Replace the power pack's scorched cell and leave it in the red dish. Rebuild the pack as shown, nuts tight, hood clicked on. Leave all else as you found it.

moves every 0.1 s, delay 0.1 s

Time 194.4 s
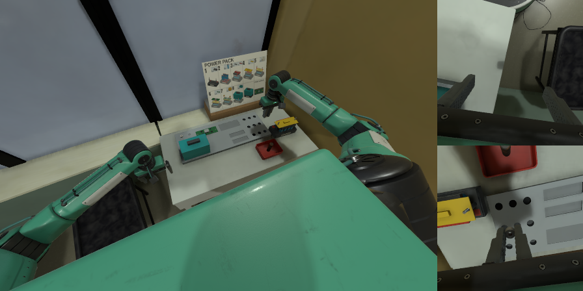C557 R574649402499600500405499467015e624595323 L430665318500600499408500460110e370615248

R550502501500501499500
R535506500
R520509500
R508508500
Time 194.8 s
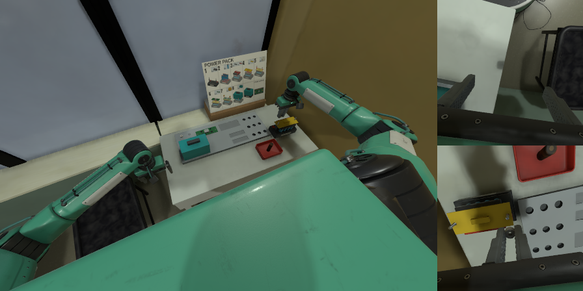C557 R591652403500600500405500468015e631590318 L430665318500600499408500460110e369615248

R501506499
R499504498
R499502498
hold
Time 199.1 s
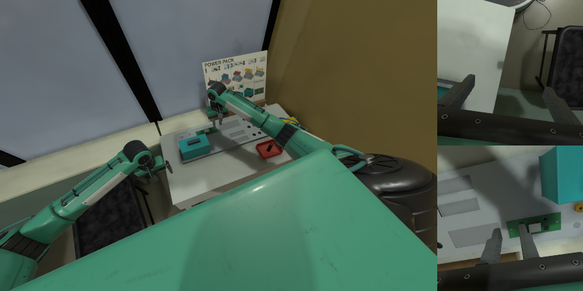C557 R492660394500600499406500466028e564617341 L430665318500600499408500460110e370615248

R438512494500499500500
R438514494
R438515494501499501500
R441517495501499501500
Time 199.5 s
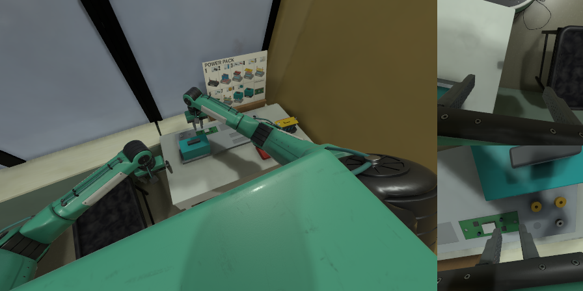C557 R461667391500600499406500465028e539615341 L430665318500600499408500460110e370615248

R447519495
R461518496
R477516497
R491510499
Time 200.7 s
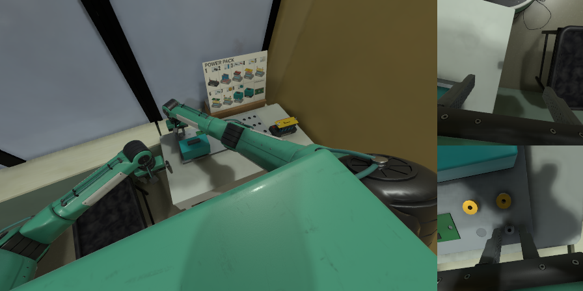C557 R443681391500600500407500464028e517611336 L430665318500600499408500460110e370615248

R501501499
R501499499
hold
R501499499500500500472
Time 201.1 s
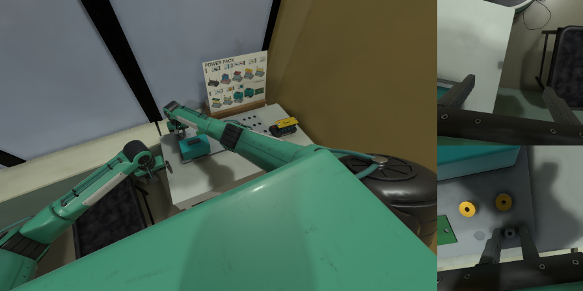C557 R443682391500600500407500464028e517611336 L430665318500600499408500460110e370615248

hold
hold
hold
R501497499
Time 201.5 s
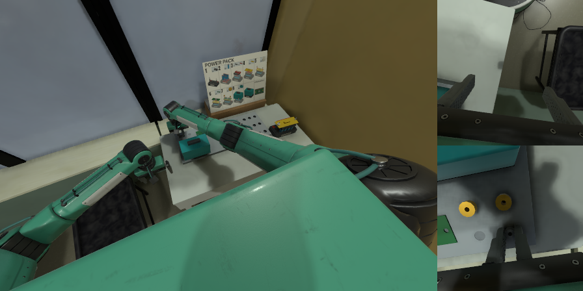C557 R443682391500600500407500464015e517611336 L430665318500600499408500460110e370615248

R502489499
R506479500e510497508
R521473502e527501512
R538471504
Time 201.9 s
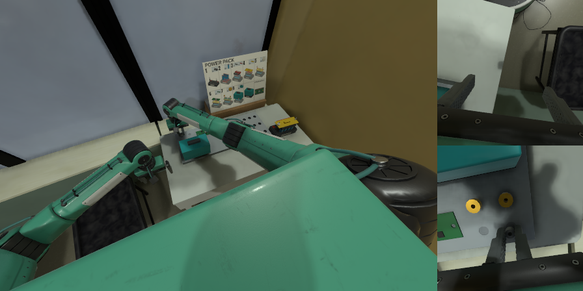C557 R447675392500600500407500464015e524611339 L430665318500600499408500460110e371615248

R552474506
R560478506
R563480507
R563482507499501500500
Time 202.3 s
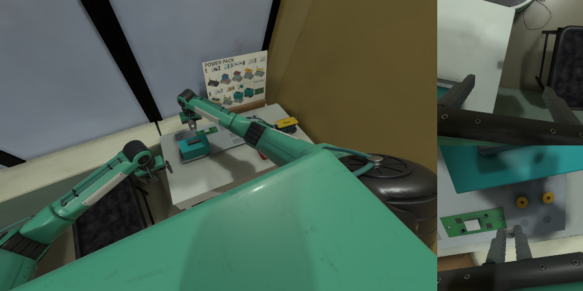C557 R473664395499600500407500464015e547615342 L430665318500600499408500460110e370615248

R563484507
R564486507
R565487507e552494498
R564488506500501499500e551491497
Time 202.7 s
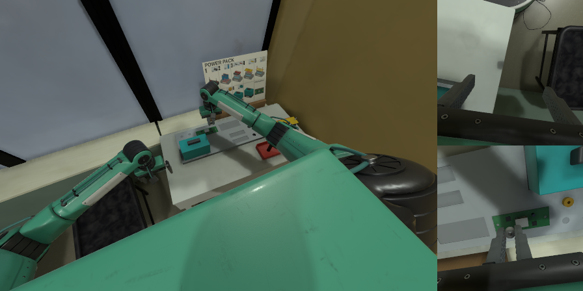C557 R497659397499600500406499465015e571615341 L430665318500600499408500460110e370615248

R563487507
R563489506
R564489507
R564490506
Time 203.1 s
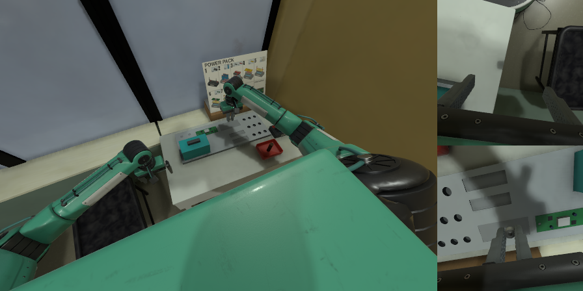C557 R528654401500600500406500466015e592611338 L430665318500600499408500460110e370615248

R563490506500501500500
R562490507
R563491507
R563492506
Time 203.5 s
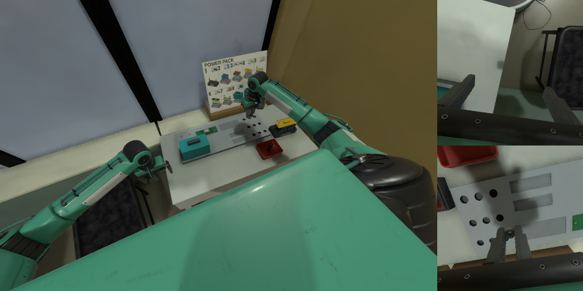C557 R551651404500600500406500466015e610604331 L430665318500600499408500460110e370615248

R563492506
R563493507
R563494507500501500500
R563495506
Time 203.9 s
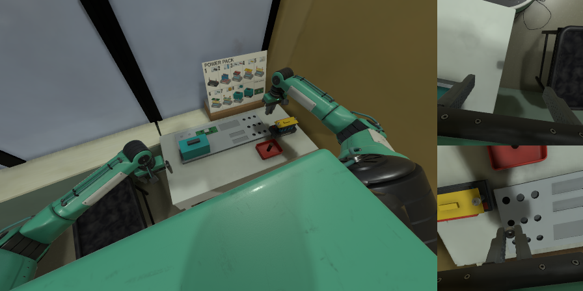C557 R579649407499600499406499467015e623595325 L430665318500600499408500460110e370615248

R563495506
R562497506
R561500506500501499500
R556503506
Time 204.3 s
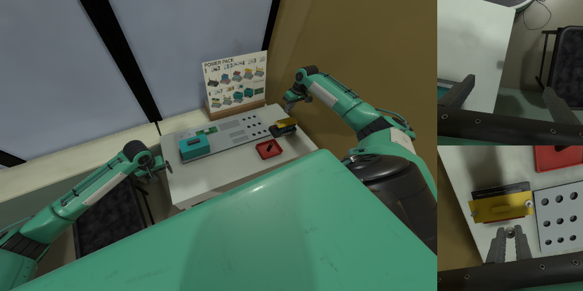C557 R609648411499600499405499468015e630588321 L430665318500600499408500460110e369615248

R542508504
R526511501
R511510499
R503507499
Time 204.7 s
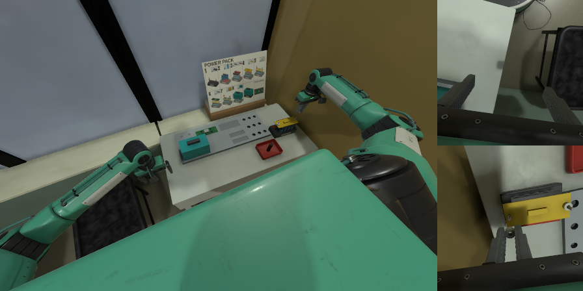C557 R619653412500600499405500468015e631587320 L430665318500600499408500460110e369615248

R499505499
R499503499
R500501499
hold
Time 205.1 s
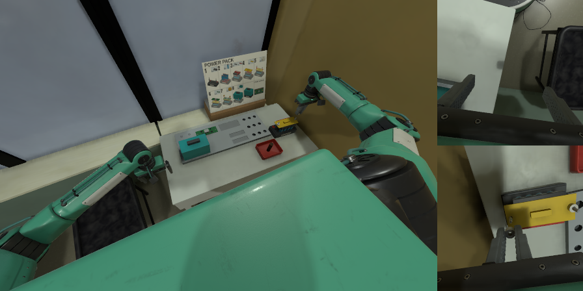C557 R619655412500600499405500468015e630588320 L430665318500600499408500460110e369615248

hold
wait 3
R498498498
hold
hold
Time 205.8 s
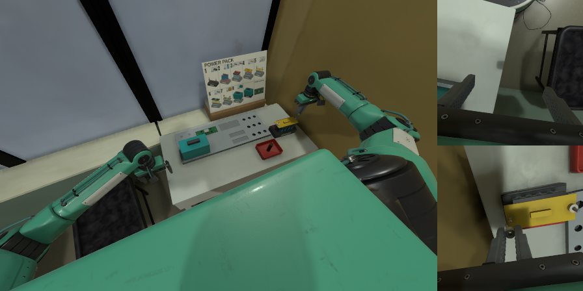C557 R619654412500600499405500468015e630588320 L430665318500600499408500460110e369615248

hold
R500506496e500500500
R500514494
R500516495
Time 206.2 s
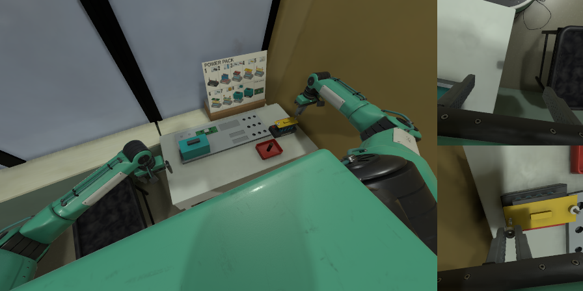C557 R619658411500600499405500468015e631588319 L430664318500600499408500460110e369615248

R499516497
R499516498
R499516498
R500510498
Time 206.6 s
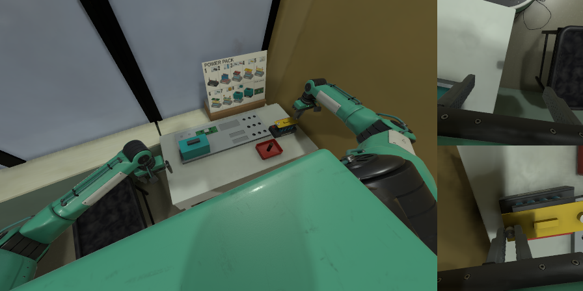C557 R619665410500600499405500468015e629591319 L430664318500600499408500460110e369615248

hold
hold
R499498498
R499498498500500500520
hold
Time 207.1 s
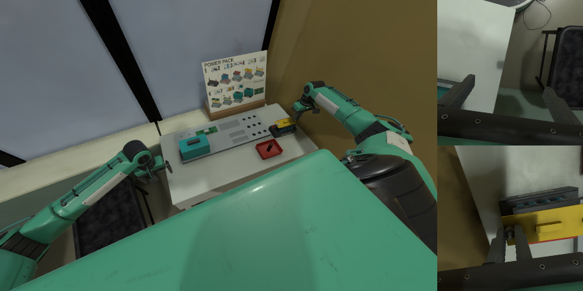C557 R619666410500600499405500468030e629592319 L430664318500600499408500460110e369615248

hold
hold
R500497499
R500488499
R498478499
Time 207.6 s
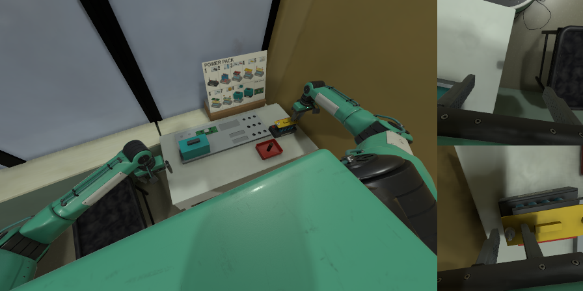C557 R619666410500600499405500468035e629591319 L430665318500600499408500460110e369615248

R493474498501502500500
R484475497500505500500
R468481496500511500500
R451487496500516500500
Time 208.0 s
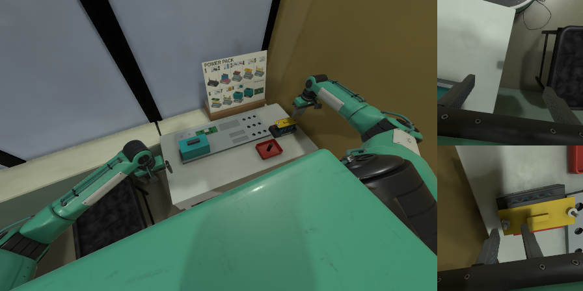C557 R612655410500600500403500476035e631588319 L430664318500600499408500460110e369615248

R441494494500518500500
R438497493500519501500
R438500493500520501500
R439502494500520500500
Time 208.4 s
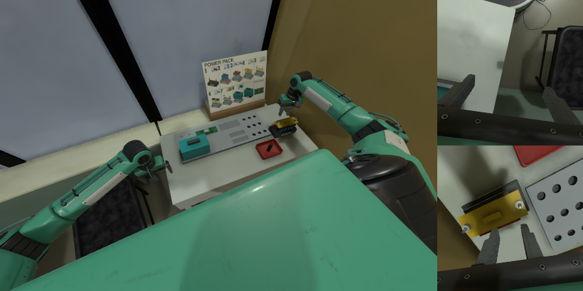C557 R589654408500600500400500501035e624596323 L430665318500600499408500460110e370615248

R438504494500520500500
R438504494500520500500
R438505493500519500500
R438506493500519500500
